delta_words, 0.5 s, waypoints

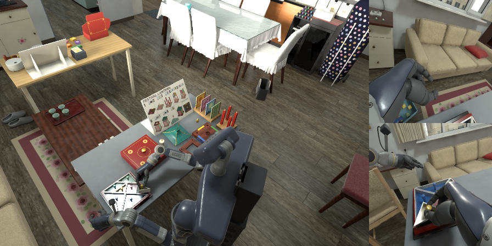R -190 1235 639, 5 63 -78, -97 -16 -20, 1, tips 15 36 124, 16 61 125, 7 44 69, -10 40 61, -21 40 55. L -406 1204 450, -52 61 60, 76 -1 66, 13, tips 15 -27 124, 15 -67 126, 7 -44 74, -10 -40 66, -21 -39 59. Base. Camera 1315, 4 73 69, 100 -5 0

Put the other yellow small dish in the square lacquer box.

R left 1 up 18 near 2 tipaway 9 cw 4 tipright 3 close 1t501508498i501492498m500500495r500501496l500501497 L right 0 close 1t500500500i500501500m500500499r500500499l500500499 B500500500
